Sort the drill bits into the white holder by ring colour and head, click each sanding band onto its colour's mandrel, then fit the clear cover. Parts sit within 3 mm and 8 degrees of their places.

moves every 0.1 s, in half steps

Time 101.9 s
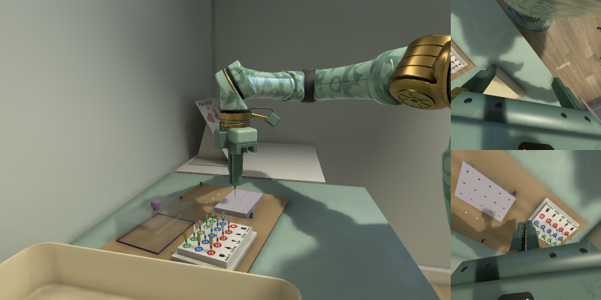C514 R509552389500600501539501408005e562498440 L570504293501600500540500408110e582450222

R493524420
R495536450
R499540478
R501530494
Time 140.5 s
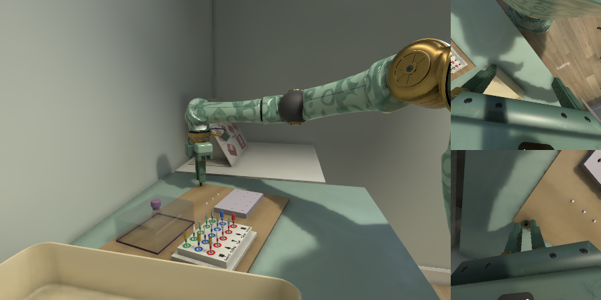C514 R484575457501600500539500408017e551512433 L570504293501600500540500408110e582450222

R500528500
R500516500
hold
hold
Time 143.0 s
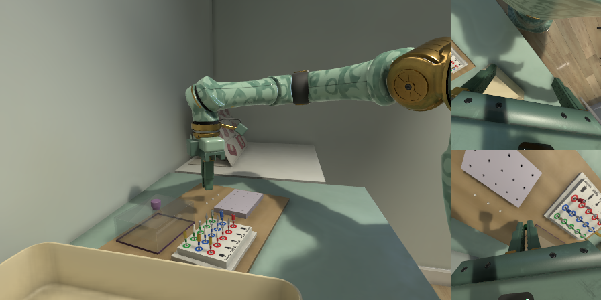C514 R493559402500600501539501408007e555497437 L570504293501600500540500408110e582450222

R514500417e460408475
R511504438e468444476
R508504454
R504502471
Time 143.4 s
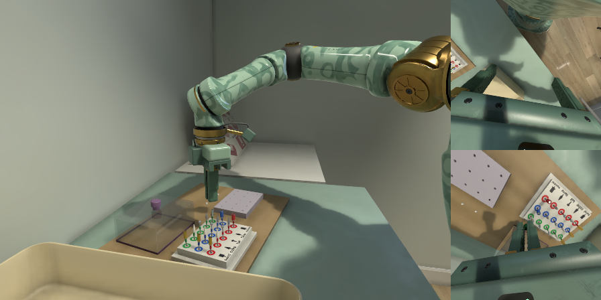C514 R496560388501600501539500408007e548482432 L570504293501600500540500408110e582450222

R502502486
hold
hold
hold
R502502500
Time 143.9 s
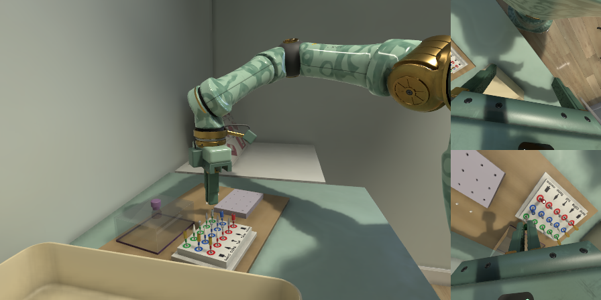C514 R496560386501600500539500408007e546481431 L570504293501600500540500408110e582450222

R504506501
R505508503
R505510503
R502512502
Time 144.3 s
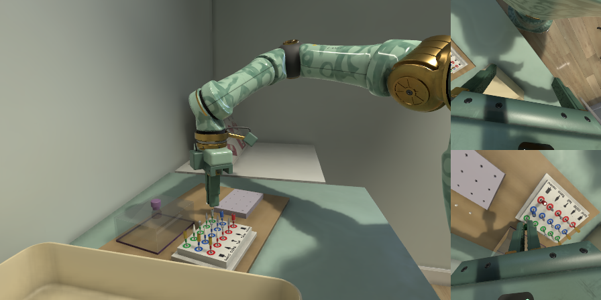C514 R496562386500600500539500408007e547481431 L570504293501600500540500408110e582450222

R502512500
R500510498
R500510498
R498510498
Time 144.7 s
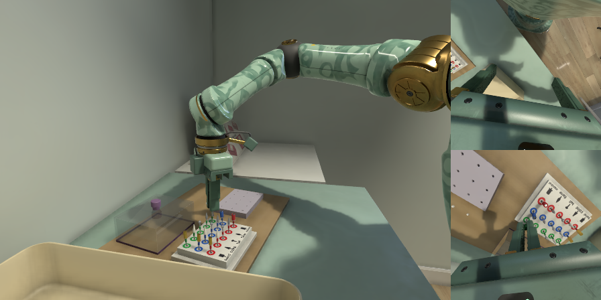C514 R496564386500600500539500408007e546481431 L570504293501600500540500408110e582450222

R498514498
R498518500
R500522502
R500528500
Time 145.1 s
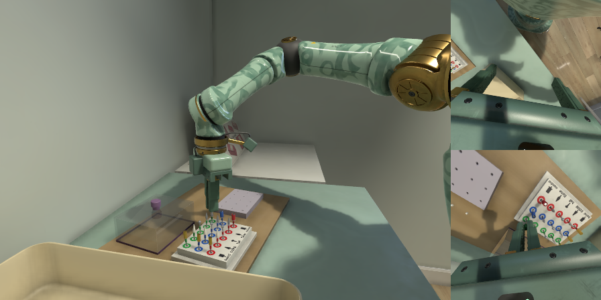C514 R496564386500600500539500408007e545480430 L570504293500600500540500408110e582450222

R502532502
R498502502
R500502502
R498502500500500500500
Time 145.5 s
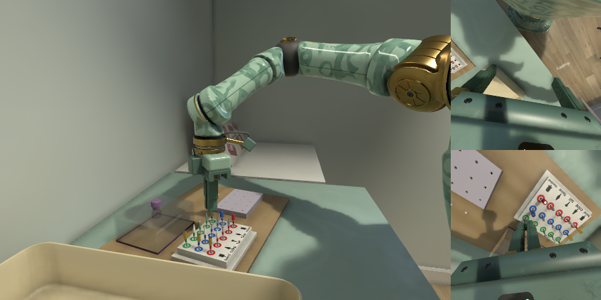C514 R495564385500600500539500408007e545480430 L570504293501600500540500408110e582451222

hold
hold
hold
hold
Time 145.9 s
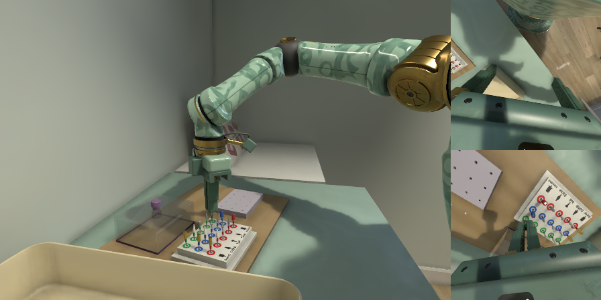C514 R495565385500600500539500408007e545480430 L570504293501600500540500408110e582450222

R502480500
R502464498
R502472498
hold
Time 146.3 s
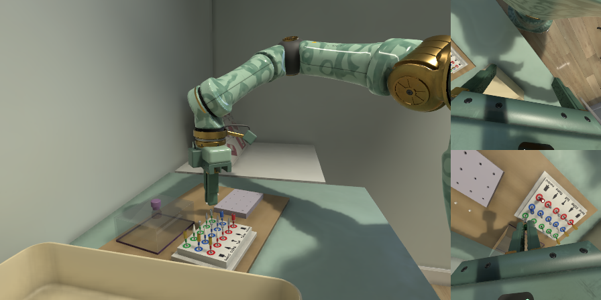C514 R496560385500600500539500408007e546479431 L570504293501600500540500408110e582450222

hold
R500498500
hold
R500502500
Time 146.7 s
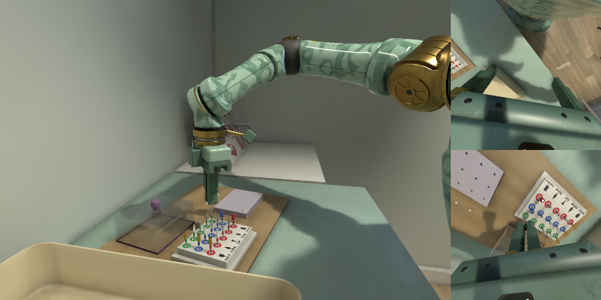C514 R495560385500600500539500408007e546479430 L570504293501600500540500408110e582450222

R498508500
R498510500
R500510500
R500510500
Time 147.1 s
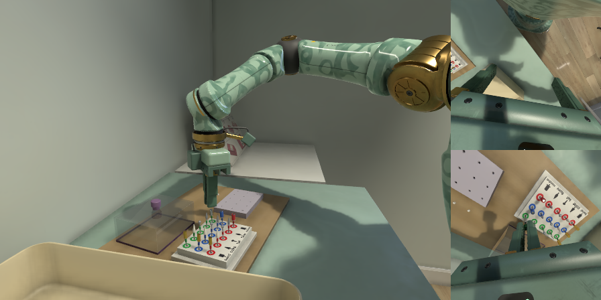C514 R495562385500600500539500408007e545479430 L570504293501600500540500408110e582450222

R500512502
R500512502
R502510500
R504510499
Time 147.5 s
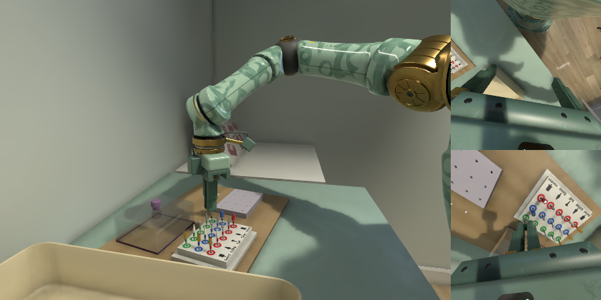C514 R495564385500600500539500408007e544479429 L570504293501600500540500408110e582450222

R504510499
R502512500
R502512500
R502510500
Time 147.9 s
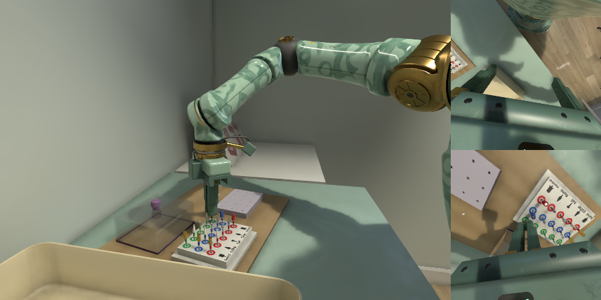C514 R495567385500600500539500408007e544480429 L570504293501600500540500408110e582450222

R502512500
R500512500
R500516502
R500518502
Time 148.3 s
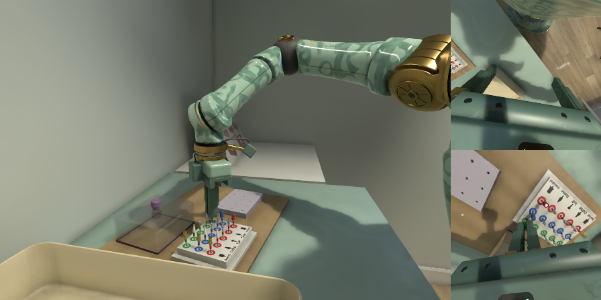C514 R496567385500600501539500408007e543479428 L570504293500600500540500408110e582450222

hold
R500514502
R500508502
R500504500
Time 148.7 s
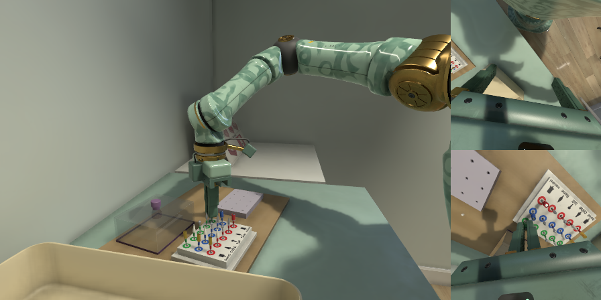C514 R496568385500600500539500408007e543479428 L570504293501600500540500408110e582450222

R502502500
hold
R500502500
hold
hold
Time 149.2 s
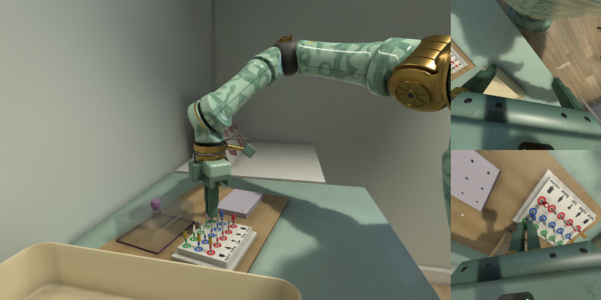C514 R496567385500600500539500408007e543480429 L570504293501600500540500408110e582450222

R500500500
hold
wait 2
R500500500500500500510
hold
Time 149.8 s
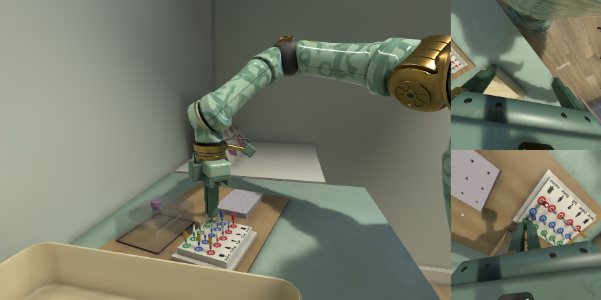C514 R496567385500600500539500408017e543480429 L570504293501600500540500408110e582450222

hold
R502472500
R502430500
R482418501
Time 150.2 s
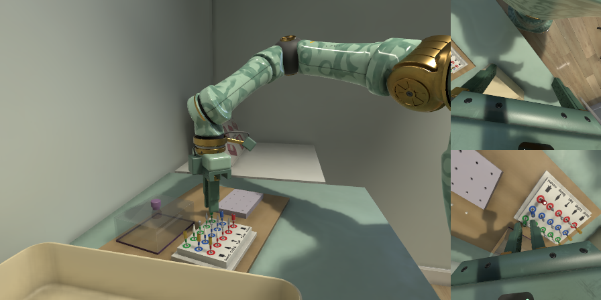C514 R495561385500600500539500408017e545479430 L570504293501600500540500408110e582450222

R450436503
R426466503
R415486500500502500500
R415498500
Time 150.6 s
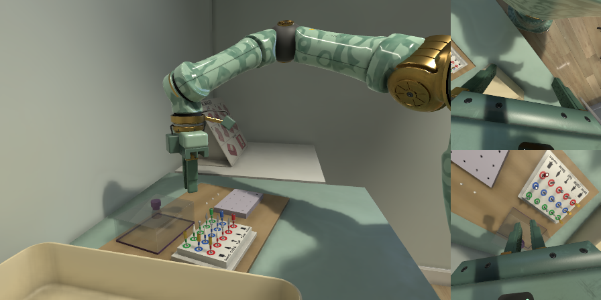C514 R482553386501600500539500408017e539471422 L570504293501600500540500408110e582450222

R417502502
R427502500
R441504500
R464504499
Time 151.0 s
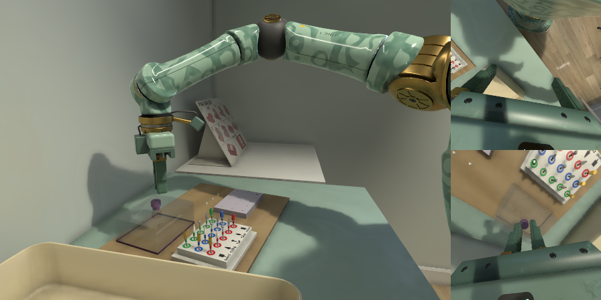C514 R467553386501600500538500408017e529471411 L570504293501600500540500408110e582450222

R482502501
R494500501
hold
hold
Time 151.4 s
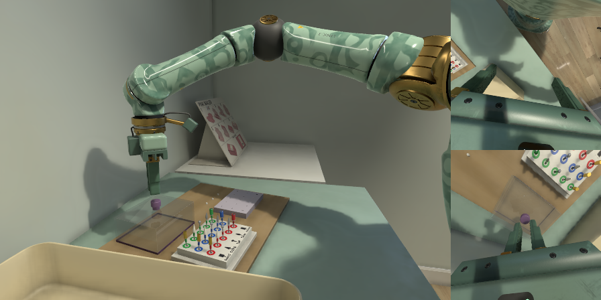C514 R465554386500600500538500408017e528472409 L570504293501600500540500408110e582450222

R502502502500500500523
R502512502
R503524504
R501534504
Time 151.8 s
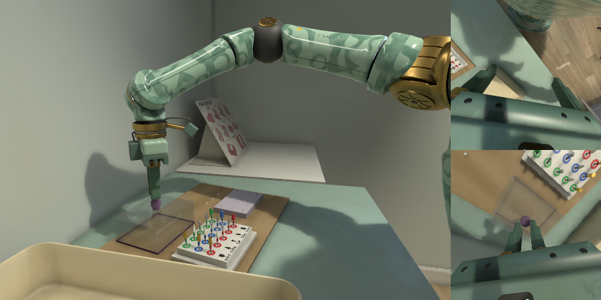C514 R465557386501600500538500408017e527473409 L570504293501600500540500408110e582450222

R500538502
R500530500
R502518498
hold
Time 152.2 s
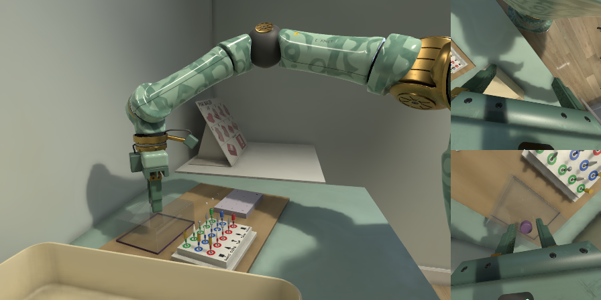C514 R465563386501600500538500408040e526476408 L570504293501600500540500408110e582450222

R502502500
hold
hold
R500498500500500500460
hold
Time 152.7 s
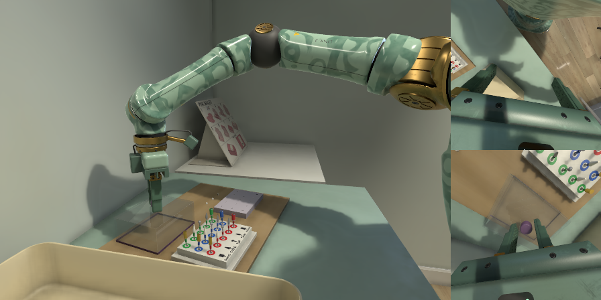C514 R465563386501600500538500408021e526476408 L570504293501600500540500408110e582450222

hold
hold
R502496500
R502478500
R502454500
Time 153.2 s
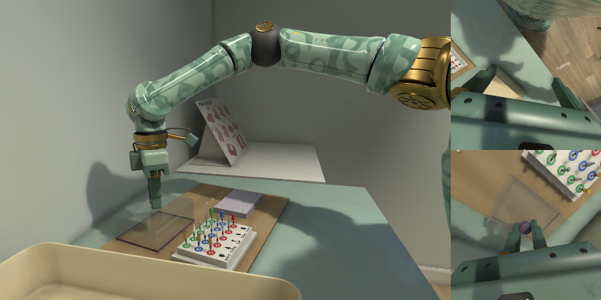C514 R465562386501600500538500408021e526476408 L570504293501600500540500408110e582450222

R504428499
R510416497
R528428486e527470522
R549450475
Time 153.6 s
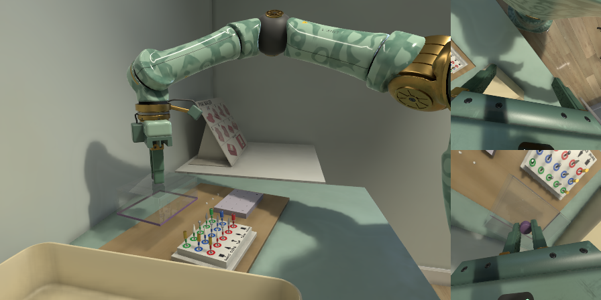C514 R469546384500600500538500408021e531469412 L570504293501600500540500408110e582450222

R562474469
R570490468
R572498465
R571500463
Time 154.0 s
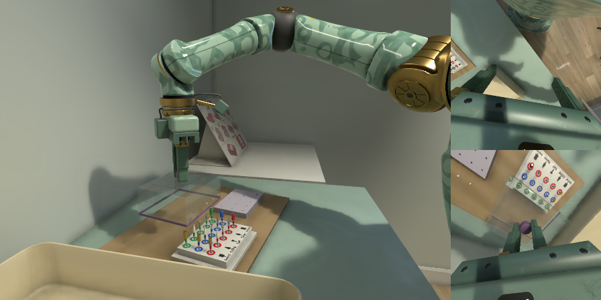C514 R482544378500600500538500408021e537466418 L570504293501600500540500408110e582450222

R571500463
R572500465
R564504468
R553512474e507504509
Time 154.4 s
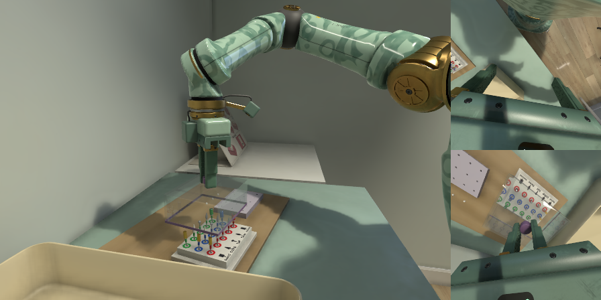C514 R496545371500600500538500408021e541464421 L570504293501600500540500408110e582450222

R530526486
R511538494
R502540500
R500532500
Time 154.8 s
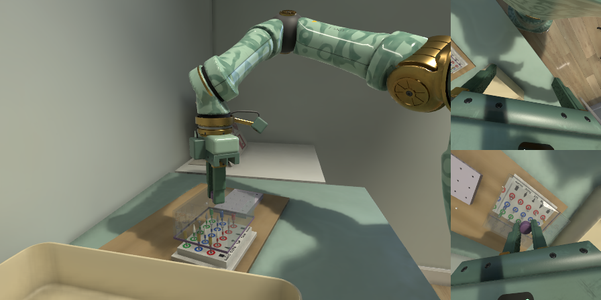C514 R498552370501600500538500408021e540467421 L570504293501600500540500408110e582450222

R500520500
R500510500
R500502500
R502500500
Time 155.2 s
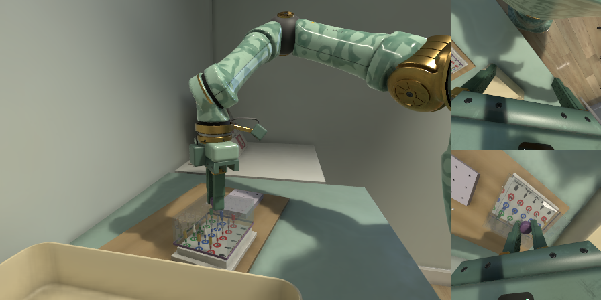C514 R498555370500600500539500408021e539468421 L570504293501600500540500408110e582450222

hold
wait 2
R500502500
R500506502
R500510502
